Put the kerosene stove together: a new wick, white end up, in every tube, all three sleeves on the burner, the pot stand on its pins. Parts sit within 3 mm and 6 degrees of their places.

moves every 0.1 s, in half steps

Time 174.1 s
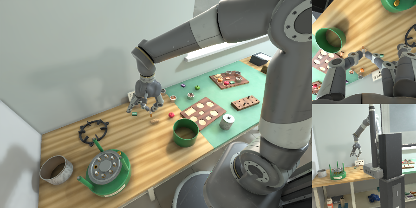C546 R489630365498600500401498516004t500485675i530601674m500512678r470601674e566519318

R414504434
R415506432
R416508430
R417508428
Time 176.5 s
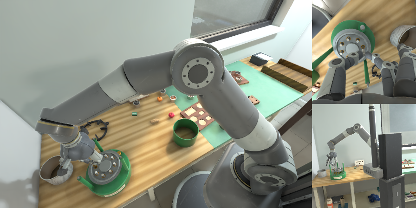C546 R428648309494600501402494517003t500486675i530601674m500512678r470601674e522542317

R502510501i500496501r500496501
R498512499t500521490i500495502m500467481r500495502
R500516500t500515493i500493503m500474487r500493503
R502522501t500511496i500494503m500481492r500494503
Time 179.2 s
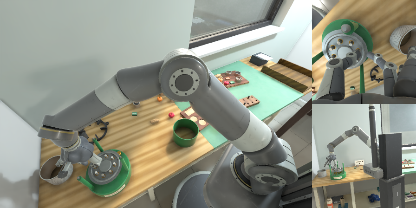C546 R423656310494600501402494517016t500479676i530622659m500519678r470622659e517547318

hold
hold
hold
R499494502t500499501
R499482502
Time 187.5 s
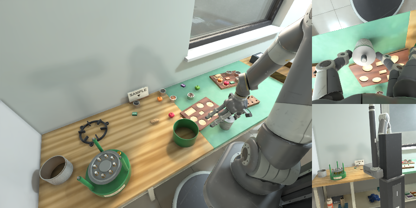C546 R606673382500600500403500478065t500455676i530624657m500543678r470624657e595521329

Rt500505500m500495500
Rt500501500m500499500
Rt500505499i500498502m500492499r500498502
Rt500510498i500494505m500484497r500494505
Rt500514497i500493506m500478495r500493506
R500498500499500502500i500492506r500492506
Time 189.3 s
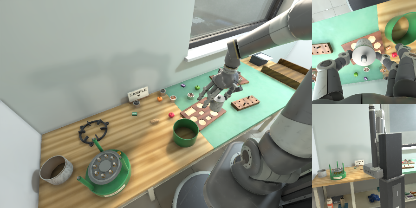C546 R581636390500600500402500478059t500457675i530596676m500540678r470596676e586515307

R397468523
R395476520
R392480516501498503500
R390486511
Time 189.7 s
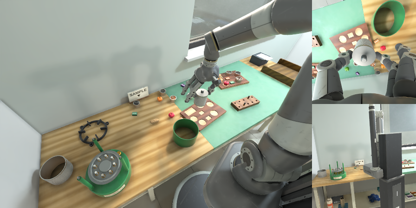C546 R558630395500600500403500477059t500457675i530596676m500540678r470596676e583516311

R390490506
R391494500
R392496494499498502500
R391498487
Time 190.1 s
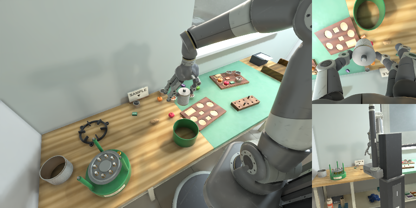C546 R534629395500600499403500477059t500457675i530596676m500540678r470596676e579517318

R393500483
R394500475e479512530
R395498469502498501500
R399498461
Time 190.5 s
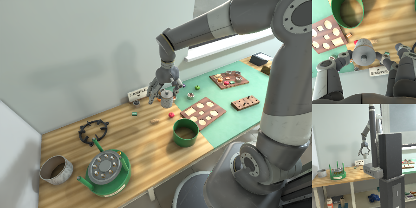C546 R510629390500600500403500476059t500457675i530596676m500540678r470596676e573520325

R398500454
R403500448499498502500
R407498444
R413498437
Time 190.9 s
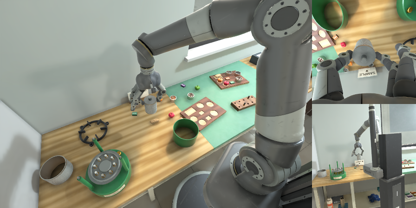C546 R488629379500600499403500475059t500457675i530596676m500540678r470596676e565523329

R414500431
R418500426
R422500422501498503500
R427502417
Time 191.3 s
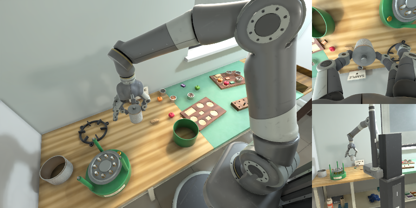C546 R470629362499600500403499475059t500457675i530596676m500540678r470596676e556525328

R432502416
R436504413
R439506410500498500500
R441508407
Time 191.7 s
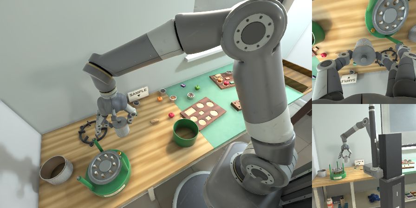C546 R455630343500600500403500474059t500457675i530596676m500540678r470596676e547528326

R445510404
R449514404
R453518406e461518490
R460524414e462520490
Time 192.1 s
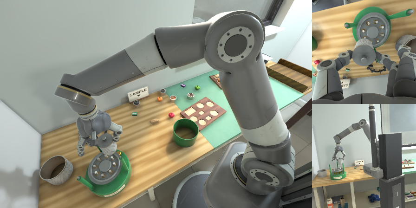C546 R444633322500600500404500474059t500457675i530596676m500540678r470596676e538532322

R469530427
R481528453
R490522480
R497512496
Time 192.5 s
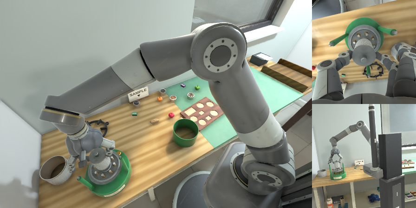C546 R439639311500600500404500474059t500457675i530596676m500540678r470596676e531535320

hold
hold
R500500500499500502500
hold
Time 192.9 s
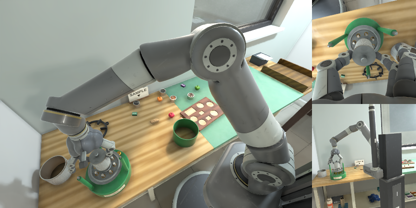C546 R439640311499600500404499474059t500457675i530596676m500540678r470596676e531535320

hold
hold
R500512500499500497500
R497526501
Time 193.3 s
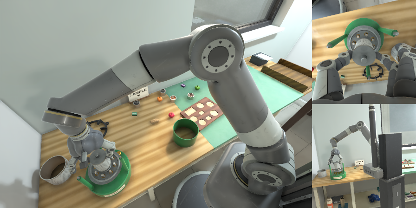C546 R439642311500600499404500474059t500457675i530596676m500540678r470596676e531536321

R496532500
R498528499
R503522499
R502514501
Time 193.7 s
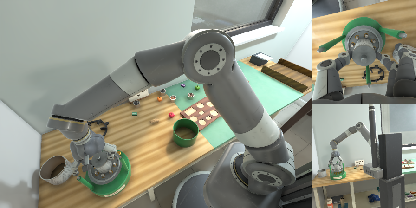C546 R438648311500600499404500474059t500457675i530596676m500540678r470596676e528538322

R500506500
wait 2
Rt500507499m500488498
R500502500t500501500m500499500
R500500500t500498500m500501500
R500498500t500497500m500503500
Rt500496500m500503500
R500494500t500492500i500508496m500508500r500508496
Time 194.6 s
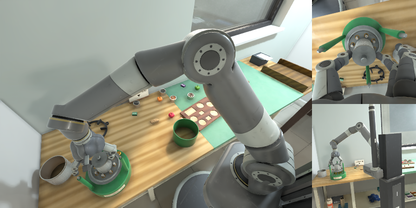C546 R438647311500600499404500474067t500454675i530596676m500544678r470596676e528538322

R500480500t500485500i500516491m500515500r500516491
R500462500t500478500i500517490m500522500r500517490
R500440500t500473500i500516489m500525500r500516489
R496426500t500481500i500512491m500518500r500512491
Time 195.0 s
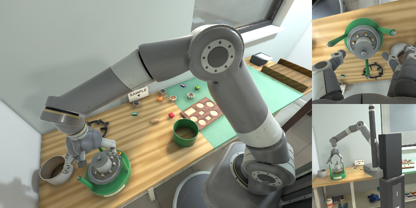C546 R438637311500600499404499474116t500430676i530615664m500569679r470615664e531536320

R466436501498504499500t500488500i500509493r500509493
R435458501496510498500i500506495r500506495
R428482502495520497500t500498500i500504497r500504497
R439494501495530497500i500503498r500503498
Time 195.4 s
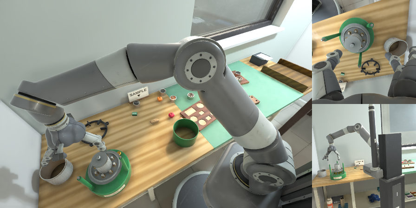C546 R426629311501600496401500485128t500423676i530624658m500575678r470624658e524541319

R453496501492536498500m500501500
R459498502491536500500
R462500501490534502500
R463500502492534503500
